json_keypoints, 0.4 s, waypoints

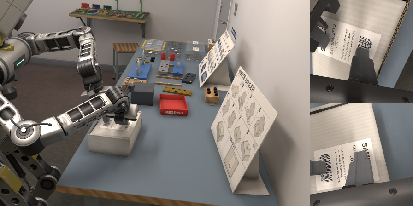R 537 -141 95, 12 63 -77, 98 -18 0, 0. L 463 -126 94, 33 -6 -94, -93 17 -34, 0. Base. Camera 586 -1201 677, 5 90 -43, 100 -2 7
{"right": {"points": [523.6, -217.2, 186.7, 527.6, -139.4, 94.8, 547.3, -143.1, 94.8]}, "left": {"points": [422.9, -118.3, 206.5, 453.6, -124.4, 90.2, 472.1, -127.7, 97.0]}, "base": [0.0, 0.0, 0.000]}

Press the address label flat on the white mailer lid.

{"right": {"points": [525.4, -217.2, 177.2, 529.6, -139.4, 85.4, 549.2, -143.0, 85.4]}, "left": {"points": [422.2, -118.4, 195.4, 453.2, -124.5, 79.2, 471.8, -127.8, 86.1]}, "base": [0.1, 0.0, 0.000]}
